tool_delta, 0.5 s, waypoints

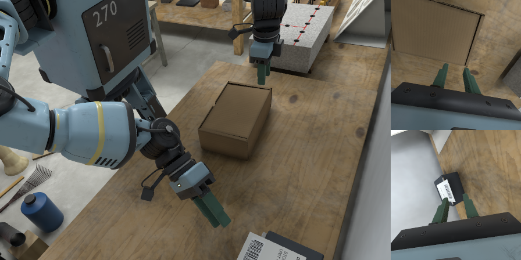R -26 553 294, 52 61 -59, -45 79 41, 34. L 130 503 706, -1 100 0, 44 1 90, 36. Base. Camera 658, -10 70 71, 99 14 0

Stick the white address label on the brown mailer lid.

R509496545508494488500 L499500499500500500501 B500501500
